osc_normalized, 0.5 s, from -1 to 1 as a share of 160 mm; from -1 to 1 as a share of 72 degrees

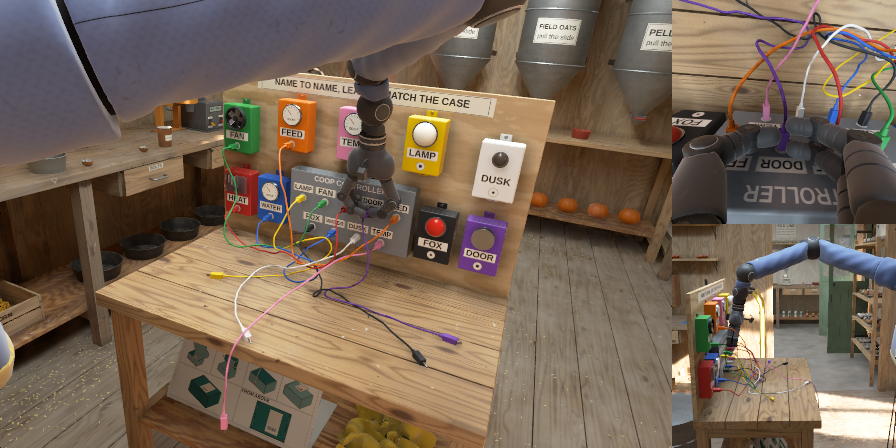R 909 -222 166, 17 4 -98, -17 99 1, 5, tips 0 -15 159, 15 11 159, -15 14 160. Base. Camera -6 -683 542, 80 48 -37, 54 -84 8

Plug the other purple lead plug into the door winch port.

[-0.044, -0.031, 0.022, 0.001, 0.000, -0.010, 0.54, 0.000, -0.090, 0.014, 0.000, 0.081, 0.015, 0.000, 0.078, 0.015, 0.001, 0.001, 0.000]
